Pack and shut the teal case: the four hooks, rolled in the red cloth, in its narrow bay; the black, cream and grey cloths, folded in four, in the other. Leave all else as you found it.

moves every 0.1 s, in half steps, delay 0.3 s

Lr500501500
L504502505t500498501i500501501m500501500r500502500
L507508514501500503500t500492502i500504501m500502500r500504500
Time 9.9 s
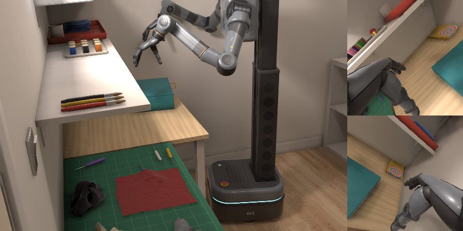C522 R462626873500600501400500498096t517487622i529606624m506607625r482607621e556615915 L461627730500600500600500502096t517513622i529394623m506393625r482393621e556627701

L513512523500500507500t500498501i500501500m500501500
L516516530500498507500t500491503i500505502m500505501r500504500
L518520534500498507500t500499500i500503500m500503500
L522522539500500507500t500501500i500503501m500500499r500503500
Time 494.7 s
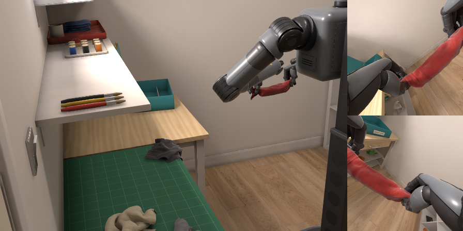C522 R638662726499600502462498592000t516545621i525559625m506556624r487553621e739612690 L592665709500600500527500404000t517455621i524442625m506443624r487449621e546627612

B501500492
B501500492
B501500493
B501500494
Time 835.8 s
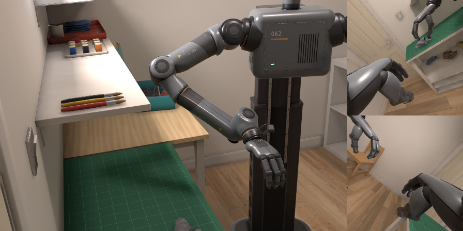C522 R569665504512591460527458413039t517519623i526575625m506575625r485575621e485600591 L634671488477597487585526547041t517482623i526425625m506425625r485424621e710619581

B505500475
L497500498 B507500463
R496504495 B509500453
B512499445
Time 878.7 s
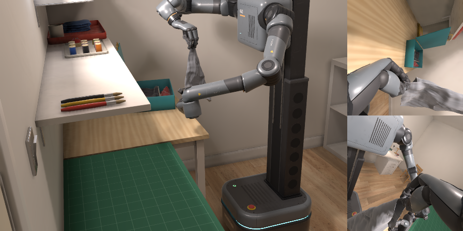C522 R517604711516598486574479436000t515544621i524554624m506555624r487550621e512570816 L508661691535481592566436461000t515456621i524445625m506446623r487451621e591620635

R507504490500508500500 L495492482491508521500
R507506490500510500500 L495492482492508523500
R507508490500510500500 L494492479491508525500
R509506489499510502500 L493490478489508524500
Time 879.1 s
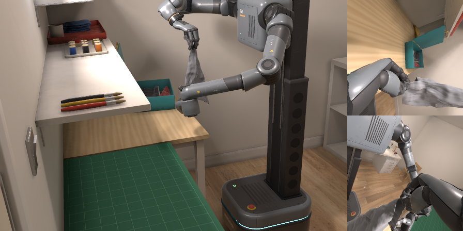C522 R518604710515598486571480433000t515544621i524554624m506555624r487550621e512570816 L508660688540491591573442462000t515455621i524445625m506446623r487451621e590618635

R508506488501510503500 L494490479489508524500
R508506488502510501500 L494490479489508527500
R508508488500510500500 L492490480489508527500m500506498
R508508488500510500500 L492488480491508525500e494486491
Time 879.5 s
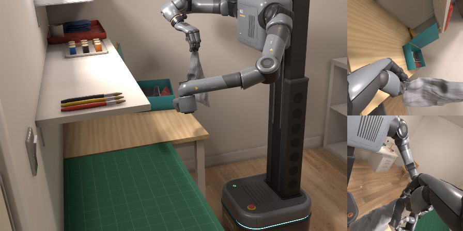C522 R520606707514598485566480428000t515544621i524554624m506555624r487550621e513570817 L506659683546506588580453462000t515455621i524445625m506446623r487451621e589617634

R509508487502510501500 L492490480492510523500
R510510485502510501500 L490490479493512524500
R509512482502510501500 L484490477494512527500
R509512482502512501500e499486494 L482490473494514527500
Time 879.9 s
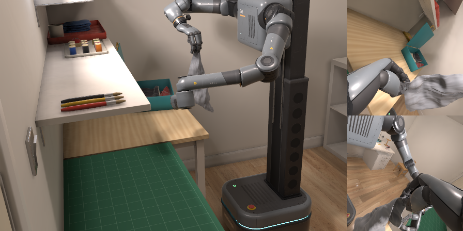C522 R522608705512598485560481423000t515544621i524554624m506555624r487550621e513569817 L505657679549523584585466460000t515455621i524446625m506447624r487451621e588615632

R511514481502514501500 L479488474493514529500
R510514478501514503500 L477488473492514530500
R513516477501512503500 L477486473492514530500
R513516477502514501500 L476486474493514529500
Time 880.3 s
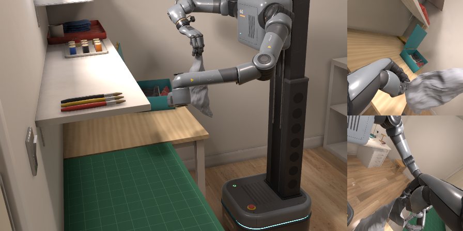C522 R524610701510598485554482418000t515544621i524554624m506555624r487550621e512567815 L502655673551537578586481453000t515455621i524446625m506447624r487451621e584613633

R511518476502514501500 L475488476493514529500
R510518478502514501500 L475486476493514529500
R510516478502514501500 L477486480491514528500
R510516478501512503500 L478486486492514526500
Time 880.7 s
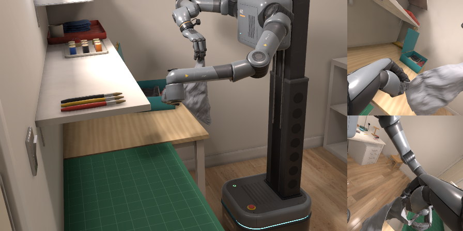C522 R526614696508599485545483412000t515544621i524554624m506555624r487550621e512566812 L497653667548553570583498444000t515454621i524446625m506447624r487451621e578610635

R509516479502512504500 L479484488492512526500t505482492
R509514482502512501500 L480484494493510524500
R508516484502512501500e498492482 L484484499490508522500
R506516484502510501500e498492482 L486482503486504522500i499516493
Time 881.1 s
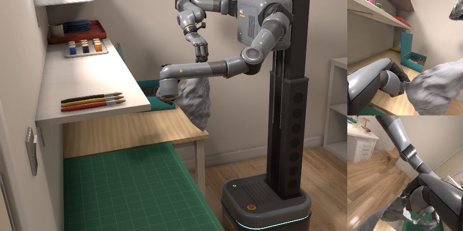C522 R529618691506599486536485408000t515544621i524554624m506555624r487550621e511564808 L491651662542567561576511435000t515454621i524446625m506447624r487451621e572607637

R507514483502510501500 L488480504484500520500m500506497
R507514483500512500500 L489480502484500520500
R507516483499512502500 L486478503484500520500e518490481
R506516484501510503500 L486476503484500520500e517488482
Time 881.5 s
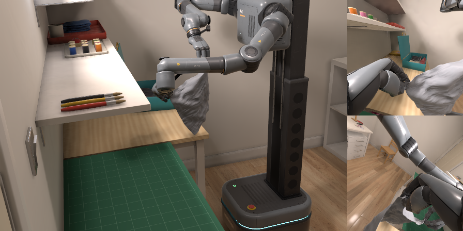C522 R530621687504599488529487405000t515544621i524555624m506555624r487550621e510563804 L487647661533579553569518430000t515453621i524446625m506447624r487451621e571605637

R507518486502510501500 L486474503486500522500e516490484
R507516486502510501500 L488476504487500520500
R507516486500510500500 L488476504486500517500
R507514486500510500500 L488476504486500517500
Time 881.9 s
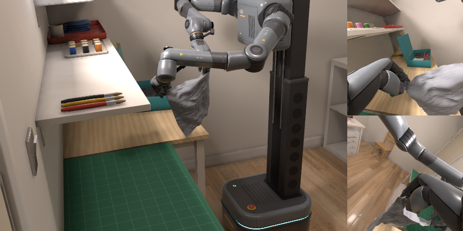C522 R532625683503599488521488403000t515545621i524555624m506555624r487550621e509564800 L483643661520589542566520427000t515453621i524445625m506447624r487451621e575604633

R506514487500508500500 L491478503487500516500
R505512489502508501500 L491478503490502515500
R504512491502508501500 L492480502491502513500
R504510491500506500500 L493482503491500511500
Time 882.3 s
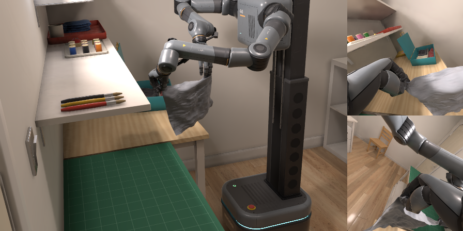C522 R533628680502599488513488402000t515545621i524555624m506555624r487550621e509568796 L480638661507595532563521425000t515453621i524446625m506447624r487451621e578602630

R502508494500504500500 L496486502492500509500
R502506497500504500500 L496488502496500507500
L497494501498500503500
R501500498
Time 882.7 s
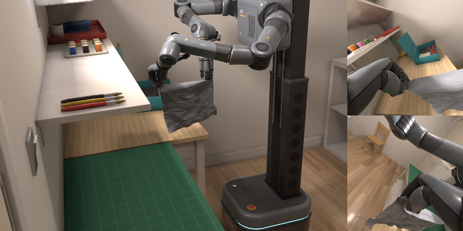C522 R534631677501599489508489401000t515545621i524555624m506555624r487550621e509572794 L478633661498597524561521423000t515453621i524446625m506447624r487451621e580601629

hold
hold
hold
hold
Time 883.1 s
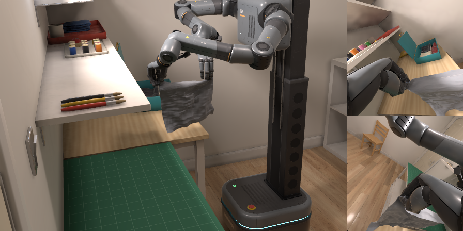C522 R535632677501599489506489401000t515545621i524555624m506555624r487550621e509573793 L477632662494597522560521422000t515453621i524446625m506447624r487451621e580600628

hold
hold
hold
hold
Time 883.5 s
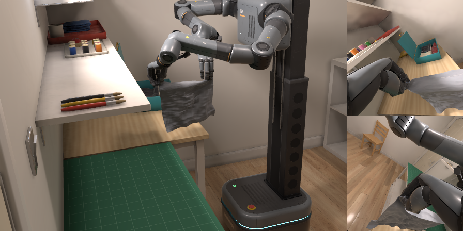C522 R535632677501599489506489401000t515545621i524555624m506555624r487550621e509573793 L477632662495597522560521423000t515453621i524446625m506447624r487451621e580600628

hold
hold
hold
hold
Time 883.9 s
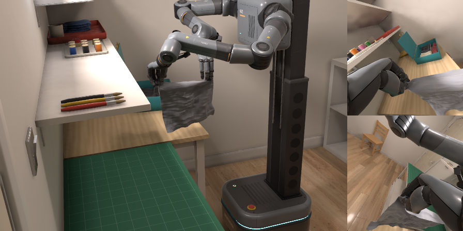C522 R535632677501599489506489401000t515545621i524555624m506555624r487550621e509573793 L477632662495597522560521423000t515453621i524446625m506447624r487451621e580600628

hold
hold
hold
hold
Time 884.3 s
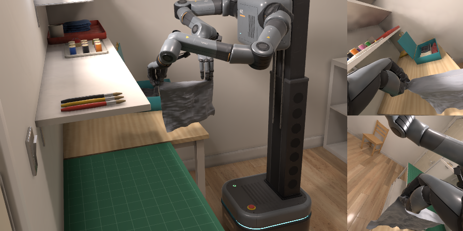C522 R535632677501599489506489401000t515545621i524555624m506555624r487550621e509573793 L477632662495597522560521423000t515453621i524446625m506447624r487451621e580600628

hold
R499506504 L499506504499500502500
R499512509502500501500 L498512511
R496518514 L497518515496498502500
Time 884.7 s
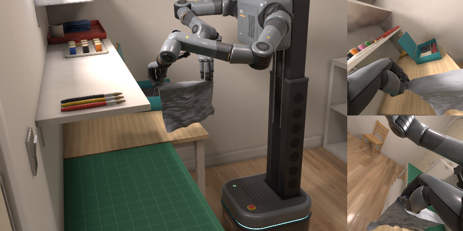C522 R535632677501599489506489401000t515545621i524555624m506555624r487550621e509573793 L477632662495597522560521423000t515453621i524446625m506447624r487451621e580600628

R496522517 L495520518495498504500
R497526519 L493524522495500504500
R496528521501502498500 L492526523495500504500
R494528523e502510516 L493526524495498504500
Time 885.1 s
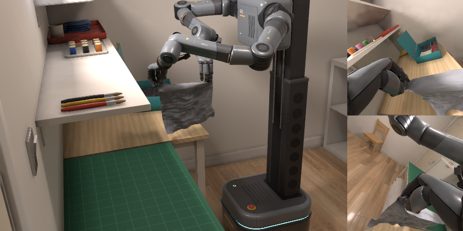C522 R534635679500599490506490401000t515545621i524555624m506555624r487550621e509574794 L477635664493598520560520423000t515453621i524446625m506447624r487451621e580601629

R494526523502502501500 L493526524495498504500
R494524523 L493522524496498502500
R496522524 L493522524496500502500
R495520526 L493520524496500502500
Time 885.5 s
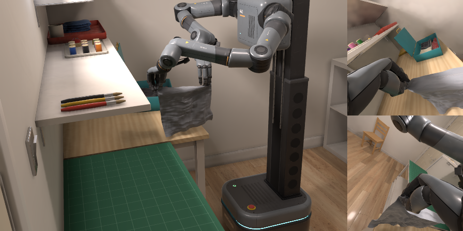C522 R532641683501600490505490401000t515545621i524555624m506555624r487550621e509577798 L475641669490598516560519422000t515453621i524446625m506447624r487451621e580604630

R493518524503502499500 L493518524496500499500
R493518524 L492516526497500498500
R493516524 L491514525497500498500
R494514527500502500500 L492514526
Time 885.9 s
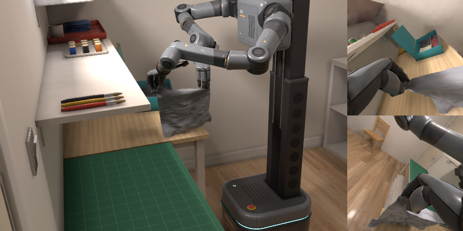C522 R531645689500600491505491401000t515545621i524555624m506555624r487550621e510580803 L473646674490599513560517422000t515453621i524446625m506447624r487451621e578606632

R494514527 L494514527498500499500
R493514529500504500500 L493514529497500498500
R493514529 L493512529
R493514529503502499500 L491512528498500499500
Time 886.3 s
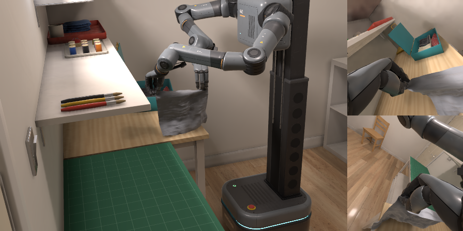C522 R529649694500600492503492400000t515545621i524555624m506555624r487550621e511581808 L471649680491599511560514422000t515453621i524446625m506447624r487451621e575607635

R493514529503502499500 L492514530498500499500
R493514529 L491514528497500501500
R494514530500502500500 L493514529497500501500
R494514530502504501500 L493512529497500498500
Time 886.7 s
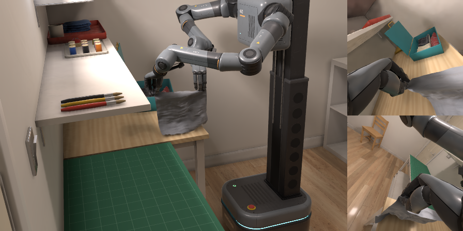C522 R527652700500600493501493400000t515545621i524555624m506555624r487550621e512582814 L470652686493599510561512421000t515453621i524446625m506447624r487451621e572609638

R492514530 L492512530
R492514530501502498500 L492514530498500499500
R493514532501504498500 L491514532e484498516
R493514532 L491514532497500501500
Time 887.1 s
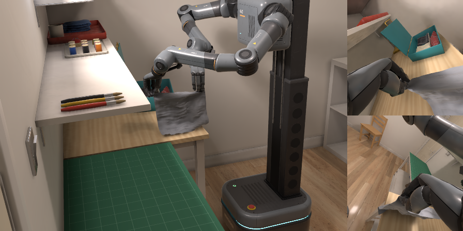C522 R526655707499600493499493400000t515545621i524555624m506555624r487550621e515583820 L468655692494600508561510421000t515453621i524446625m506447624r487451621e569610642

R493514532502504501500 L491512532497500501500
R492514533 L492514530498498499500
R493514532500504500500 L492512530498500499500
R492514530501504498500 L492512530498500499500r500501500
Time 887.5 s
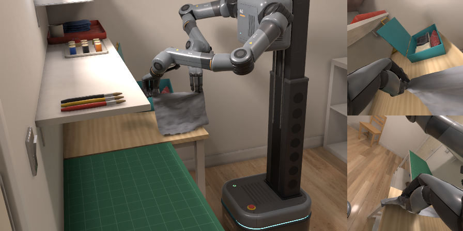C522 R524658714500600494497494400000t515545621i524555624m506555624r487550621e517583826 L466659700495600506561508421000t515453621i524446625m506446624r487451621e565610646

R492512530e510488521 L492512533498500499500
R494512530500502500500e511490519 L492512530
R494514530 L493514529497500501500
R493514529502502501500 L492514530
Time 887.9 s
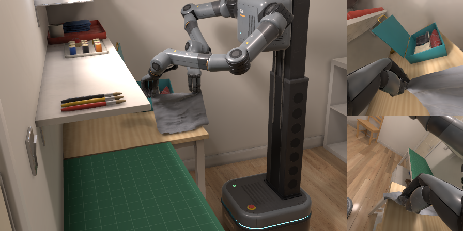C522 R522661721500600494494494400000t515545621i524555624m506555624r487550621e520583831 L464662706496600505561507421000t515453621i524446625m506446624r487452621e562611650

R492514530503502499500 L490512529498500499500
R493514532 L492512530498500499500
R493514532500502500500 L493514532498500499500
R493514532 L492516530
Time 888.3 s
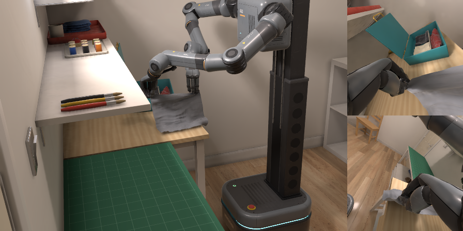C522 R520664727499600495492495400000t515545621i524555624m506555624r487550621e523582836 L462665713497600504561505421000t515453621i524446625m506446624r487452621e559611656

R493514532 L492514530497500501500
R493516532503502499500 L491514532
R492514530 L492514530498500499500
R492514530 L492514530
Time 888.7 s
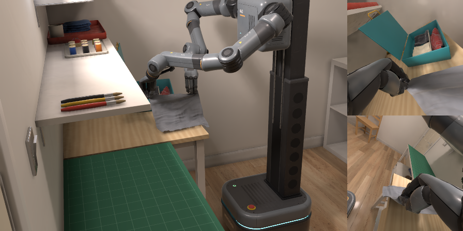C522 R518668734499600495491495401000t515545621i524555624m506555624r487550621e526581840 L460668720498600503561504421000t515453621i524446625m506446624r487452621e556612662

R493514529 L490514529
R493514529500502500500 L491514528498500499500
R494512527 L492512526
R495512526 L493510524
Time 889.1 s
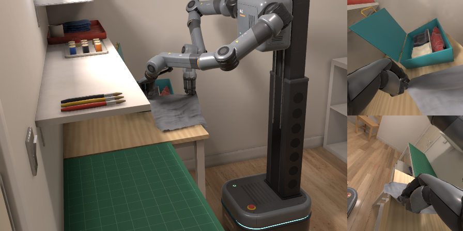C522 R516671741499600496491496401000t515545621i524555624m506555624r487550621e529579843 L458671727499600502561502421000t515453621i524446625m506446624r487452621e553611669

R496510524 L496510521
R497508519501500498500 L497510519497500501500
R497508515 L495508518
R497508512 L494506513
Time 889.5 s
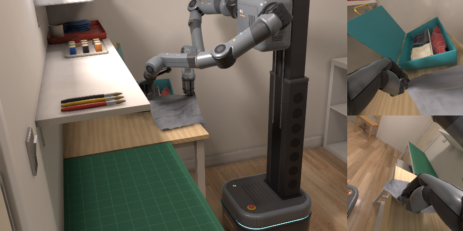C522 R514674747499600496490496401000t515545621i524555624m506555624r487550621e531578846 L456674733500600501561501421000t515453621i524446625m506446624r487452621e550610676

R497506512502502501500 L496506509
L498502506
R502500501500500500500 L501500503
hold
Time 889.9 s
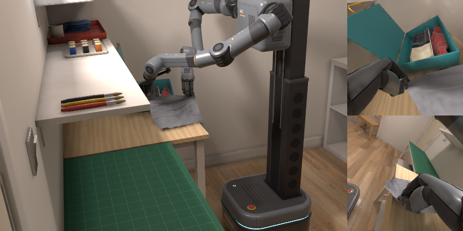C522 R513676750500600496489496401000t515545621i524555624m506555624r487550621e532577847 L455676736500600500561500421000t515453621i524446625m506447624r487452621e549610681

hold
hold
hold
hold
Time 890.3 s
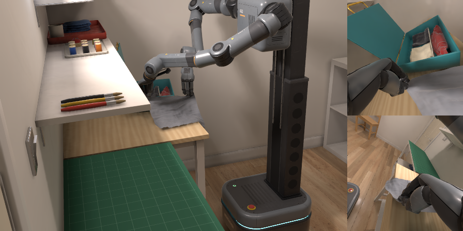C522 R513676751500600497489497401000t515545621i524555624m506555624r487550621e532577847 L455676736499600500561500421000t515453621i524446625m506447624r487452621e549610682

R504498498501498498500 L504498493502500501500
R506496494503496499500 L508496488503498502500
R511494491504494501500 L511494481505498503500
R512492489506492499500 L516492477507498504500
R513492487507490500500 L519494475508498506500
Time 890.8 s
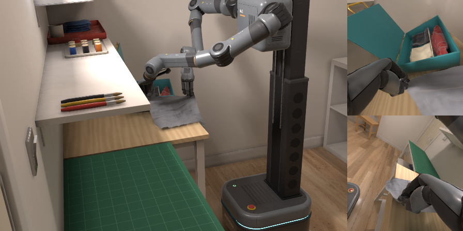C522 R513676751500600497490497401000t515545621i524555624m506555624r487550621e532576847 L456676736499600500561501421000t515453621i524446625m506447624r487452621e549610681

R514494486507490500500 L519494475508498506500
R516494484507490500500 L519496472508498506500e525514452
R516494484508488498500e475482473 L519496472507498507500
R514496483508488498500e474484471 L518496473509498508500
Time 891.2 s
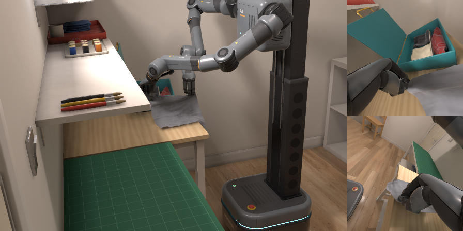C522 R516674749500600501495501400000t515545621i524555624m506555624r487550621e529574844 L459675732496600505562507422000t515453621i524446625m506447624r487452621e554614672

R512498482507490500500e477488473 L515498474510498507500
R514500483507490500500 L515502474508498506500
R512500482509490501500 L513502477508500506500
R511504481509492501500 L511504476508500506500
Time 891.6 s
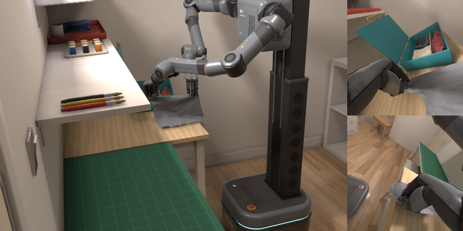C522 R519673745500600507504507400000t515545620i524555624m506555624r487550621e524572839 L463674726490599511563515424000t515453621i524446625m506447624r487452621e560618662

R511506481509492501500 L511506476507498507500
R510506478509490501500 L509508475509498508500
R511508476509490501500 L509510475510500507500
R509510475509490501500 L511512476508500506500
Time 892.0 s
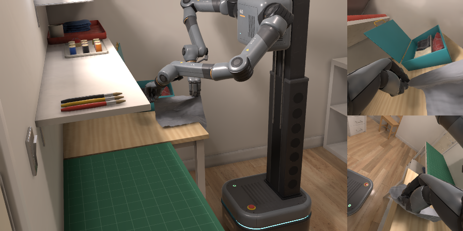C522 R522674742498599513511513401000t515545620i524555624m506555624r487550621e520571832 L466674721485597517562523425000t515453621i524446625m506447624r487452621e566621656

R509510475509490501500 L511512476509498508500
R510510478509492501500 L510512478509500508500
R510510478509492501500 L510512478508500506500
R510512478509492501500 L508512477508500506500
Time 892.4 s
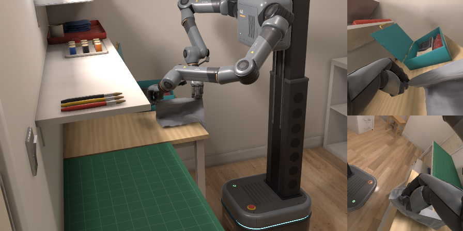C522 R524676737496598520518520404000t515545620i524555624m506555624r487550621e515572823 L468676715480595523562531427000t515453621i524446625m506447624r487452621e572623652

R510514478508490503500 L510516478508500506500
R510516478508490503500 L507516478509498508500
R510518478508490503500 L509518479509500508500
R509518479508490503500 L509520479509500508500
